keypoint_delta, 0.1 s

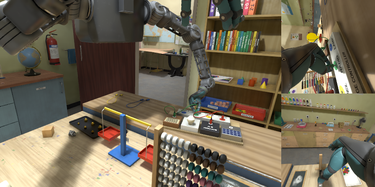R 128 -26 369, 39 89 22, 53 -1 -85, 96, tips 15 -12 123, 21 106 124, 4 106 125, -13 107 122. L 365 465 1037, 1 66 -75, 100 -1 1, 1, tips 16 -37 125, 16 -59 126, 6 -45 63, -10 -43 57. Base. Camera 539, 1 33 95, 100 -2 0

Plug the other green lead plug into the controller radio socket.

R500500500 L499503499496501500505501500t501491498i502509497m500500500r500501500 B500500500
